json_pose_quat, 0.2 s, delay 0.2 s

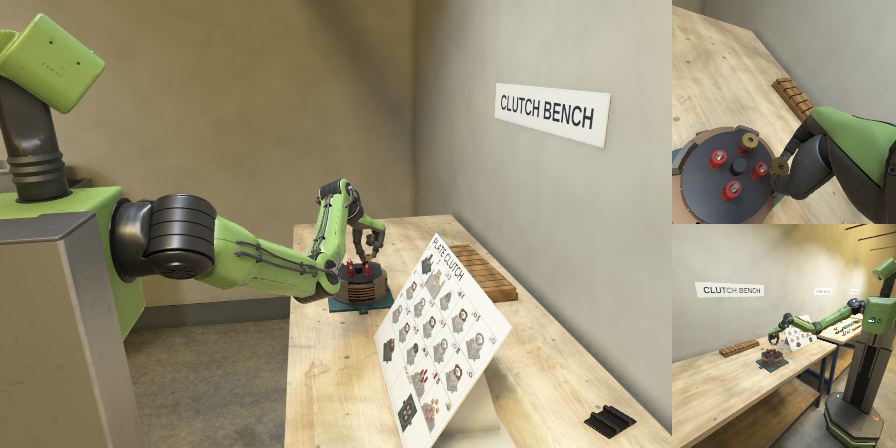R 611 -510 140, 0 0 -100, 50 -86 0, 11, tips 15 30 124, 15 65 125, 7 45 63, -10 43 56. Base. Camera -617 -366 646, 95 -5 -32, -6 -100 -5
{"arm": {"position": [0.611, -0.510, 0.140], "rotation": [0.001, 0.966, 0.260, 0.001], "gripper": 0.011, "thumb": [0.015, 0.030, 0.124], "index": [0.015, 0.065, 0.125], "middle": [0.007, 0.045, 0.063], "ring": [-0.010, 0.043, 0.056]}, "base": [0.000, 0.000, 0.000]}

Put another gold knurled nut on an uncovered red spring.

{"arm": {"position": [0.626, -0.506, 0.138], "rotation": [0.002, 0.957, 0.289, 0.002], "gripper": 0.000, "thumb": [0.016, 0.041, 0.121], "index": [0.017, 0.055, 0.123], "middle": [0.007, 0.045, 0.064], "ring": [-0.010, 0.042, 0.057]}}
